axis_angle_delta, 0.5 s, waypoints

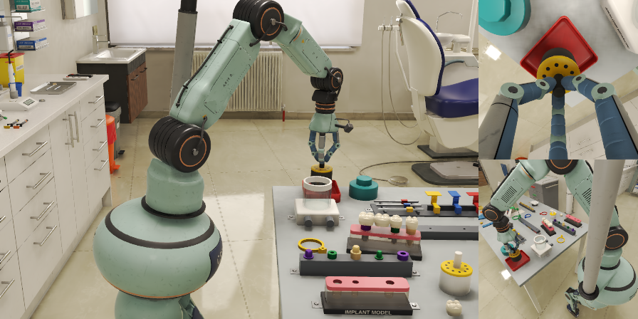R 348 370 985, 0 0 -100, -93 -37 1, 9, tips 0 -12 146, 11 6 146, -11 6 146. Base. Camera 271 -1322 1540, -10 94 -32, 99 11 0

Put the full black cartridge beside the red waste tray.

position: -0.1 -0.1 -3.2; rotation: 0.88 -0.47 0.04 0.1; gripper: 1.9; thumb: 0.0 2.2 -1.4; index: -3.0 -1.7 -2.4; middle: 2.9 -1.7 -2.4
base: 0.0 0.0 0.0
